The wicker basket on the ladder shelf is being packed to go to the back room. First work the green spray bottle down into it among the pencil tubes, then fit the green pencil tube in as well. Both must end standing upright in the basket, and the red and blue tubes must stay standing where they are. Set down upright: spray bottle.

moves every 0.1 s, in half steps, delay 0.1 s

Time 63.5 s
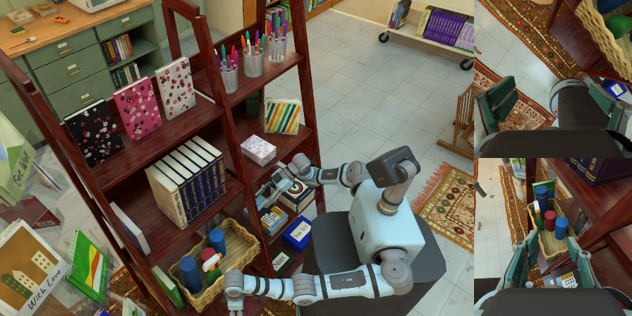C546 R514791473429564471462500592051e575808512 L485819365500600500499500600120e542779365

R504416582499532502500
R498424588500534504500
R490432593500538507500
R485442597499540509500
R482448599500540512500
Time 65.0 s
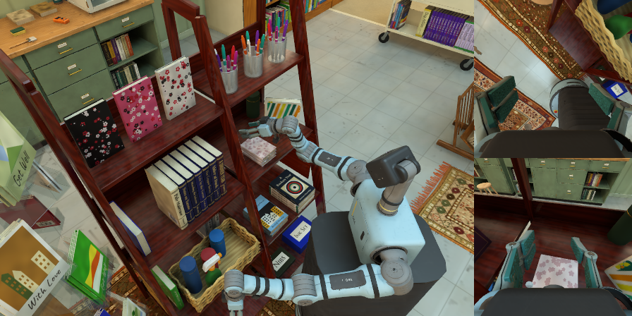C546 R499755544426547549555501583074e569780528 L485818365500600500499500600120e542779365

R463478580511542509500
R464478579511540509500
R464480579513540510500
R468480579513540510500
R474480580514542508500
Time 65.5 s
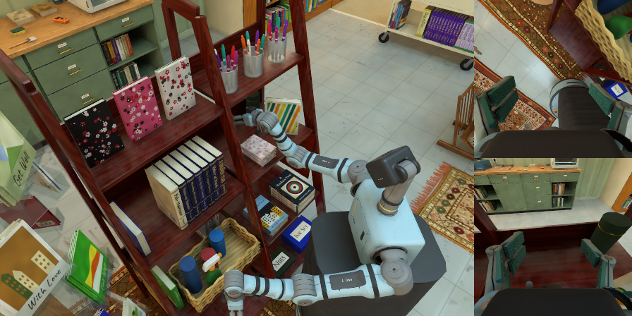C546 R489750566445539574581500559098e556777516 L485818365500600500499500600120e542779365

R483482581513540506500
R497484578515536507500
R515488582515536507500
R529492579514534504500
R536496567512526503500
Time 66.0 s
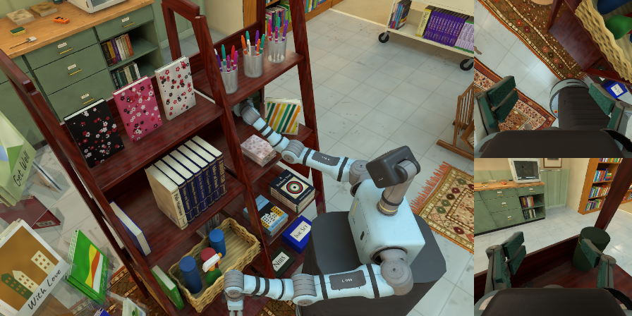C546 R488747588474529592596500527098e549762510 L485819365500600500499500600120e542779365

R532496548510516504500
R518498525
hold
hold
R506502494503510499500
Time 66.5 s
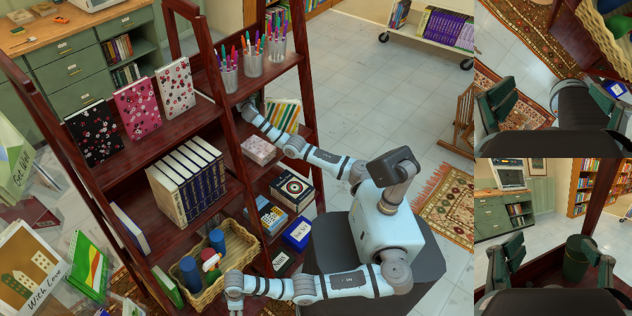C546 R493746596483524595598500518098e550756512 L485818365500600500499500600120e542779365

R516506496504518500500
R536508517507520500500
R553508544509518501500
R560512563506514501500
R556518562504508500500
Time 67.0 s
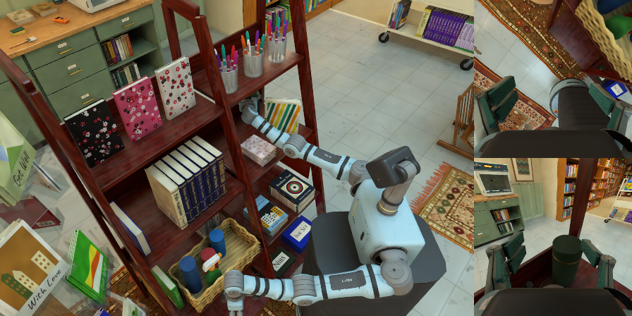C546 R501748601496519598600500504098e550756513 L485819365500600500499500600120e542779365

R540532546
R524544526
R510546511
R502540504
R500524500
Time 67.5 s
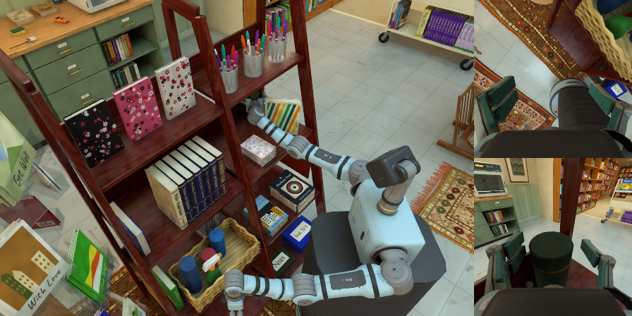C546 R509757610498517598600500502098e556765519 L485818365500600500499500600120e542779365

hold
hold
R501498498500500500460
R501500498500500500460
R500500500500500500460
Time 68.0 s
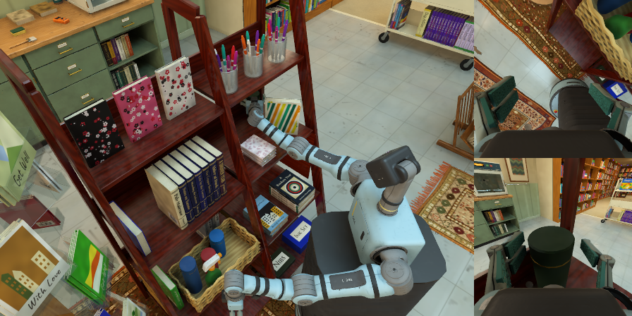C546 R508759610499517598600500501092e556767520 L485818365500600500499500600120e542779365

R500500500500500500470
hold
hold
R500498500
R502490501
R502480501
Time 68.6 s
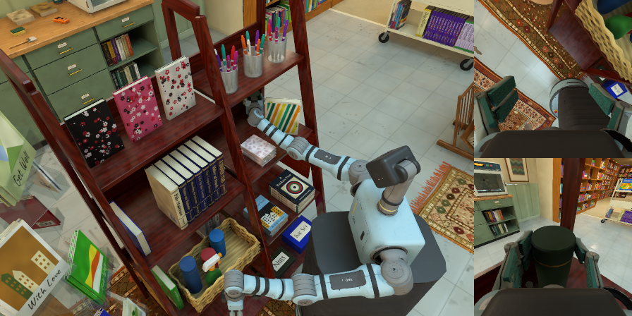C546 R508760610499517598600500501069e556767519 L485818365500600500499500600120e542779365

R501472498
R501470498
R501478498
hold
hold
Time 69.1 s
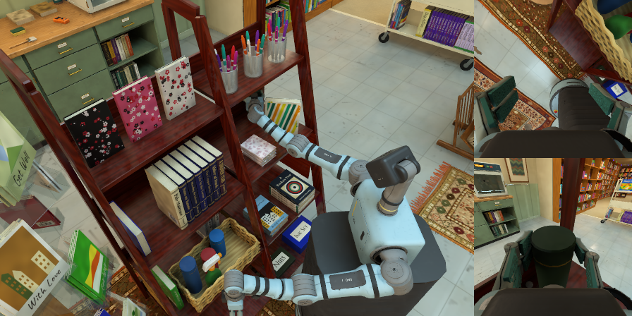C546 R509754610499518598600500501069e555762519 L485818365500600500499500600120e542779365

hold
R482488487500492500500
R466478472500480500500
R454474456500472500500
R455476447502466501500
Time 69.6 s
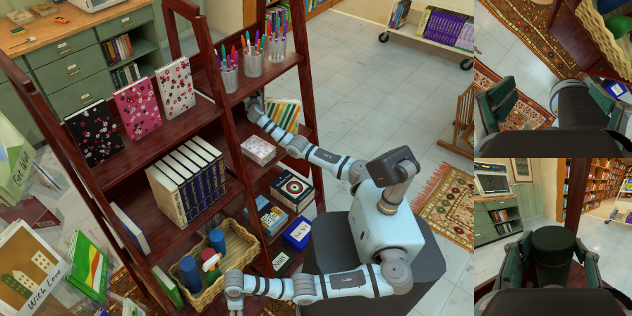C546 R505752608492518598600500508069e555764519 L485818365500600500499500600120e542779365

R461482441502462501500
R467488440502460501500
R474496442502460501500
R481502446500460500500
R488506451501460498500
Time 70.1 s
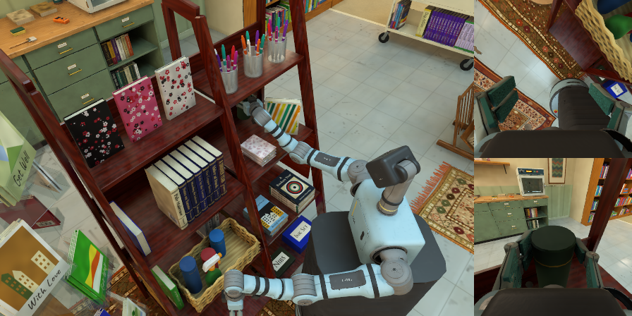C546 R496748592461517590592501539069e561777522 L485818365500600500499500600120e542779365

R491506453501460498500
R494510456500460500500
R496512460500460500500
R498516461500460500500
R499520464498462499500
